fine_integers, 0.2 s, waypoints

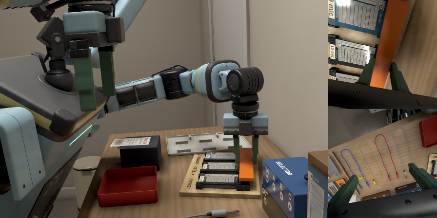R 319 -291 302, 0 0 -100, 0 100 0, 110. L 586 90 48, -1 0 -100, 99 -13 -1, 33. Base. Camera 470 -818 385, -10 97 -20, 99 9 -7
31871,-29143,30178,-8,31408,7,11000,58583,9003,4779,-23563,-20766,110,3297,0,0,0

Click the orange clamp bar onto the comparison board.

31868,-29143,30178,-9,31409,5,11000,58587,9002,4595,-23559,-20769,105,45,3,-1,0
